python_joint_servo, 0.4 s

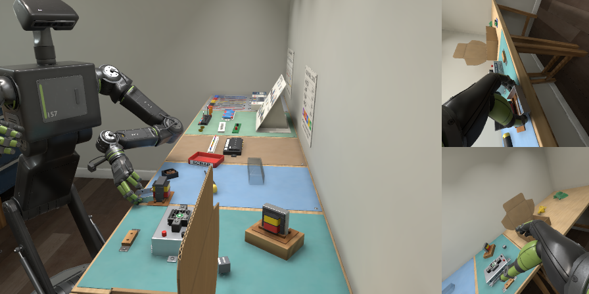R joints 14 53 22 122 -106 63 -112, 476 -308 335, 43 80 -41, 90 -42 11, 96, tips 15 -12 123, 21 106 124, 4 106 125, -13 107 122, -28 104 102. L joints 45 29 -88 127 -8 -91 27, 398 57 17, 52 42 -74, -65 76 -2, 65, tips 15 -7 125, 23 -87 125, 6 -87 125, -10 -40 63, -21 -40 57. Torso joints 444. Base. Camera 1261 -594 551, -59 74 -33, 78 62 0
right.servo_j([0.244, 0.933, 0.385, 2.133, -1.847, 1.106, -1.959])
right.gripper.move(0.096)
right.move_thumb(0.015, -0.012, 0.123)
right.move_index(0.021, 0.106, 0.124)
right.move_middle(0.004, 0.106, 0.125)
right.move_ring(-0.013, 0.107, 0.122)
right.move_little(-0.028, 0.104, 0.102)
left.servo_j([0.787, 0.504, -1.529, 2.218, -0.135, -1.590, 0.471])
left.gripper.move(0.065)
left.move_thumb(0.015, -0.007, 0.125)
left.move_index(0.023, -0.087, 0.125)
left.move_middle(0.006, -0.087, 0.125)
left.move_ring(-0.010, -0.040, 0.063)
left.move_little(-0.021, -0.040, 0.057)
torso.move(0.444)
base.move(0.000, 0.000, 0.000)

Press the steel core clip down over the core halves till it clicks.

left.servo_j([0.806, 0.500, -1.487, 2.257, -0.071, -1.624, 0.451])
left.gripper.move(0.050)
left.move_thumb(0.016, -0.029, 0.122)
left.move_index(0.023, -0.074, 0.125)
left.move_middle(0.006, -0.076, 0.124)
left.move_ring(-0.010, -0.040, 0.058)
left.move_little(-0.021, -0.040, 0.054)
